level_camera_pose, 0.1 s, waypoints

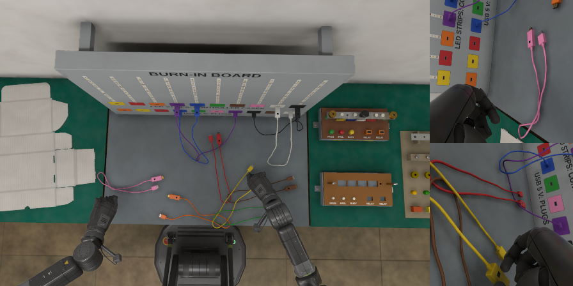R 186 1247 13, 27 91 32, -76 0 65, 5, tips 18 32 106, 18 61 108, 6 44 63, -10 41 57, -22 41 52. L -395 1165 -77, -46 82 34, -59 0 -81, 17, tips 17 -25 106, 17 -69 108, 6 -43 74, -10 -40 66, -22 -39 60. Base. Camera 1275, 1 99 13, 100 -1 0
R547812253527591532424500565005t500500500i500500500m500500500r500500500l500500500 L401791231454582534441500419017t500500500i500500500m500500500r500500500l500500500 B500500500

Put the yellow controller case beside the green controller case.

R548808241536590522448500585000t501507496i501493496r499502499 L401791231454582534440500420017r500500499l501500500
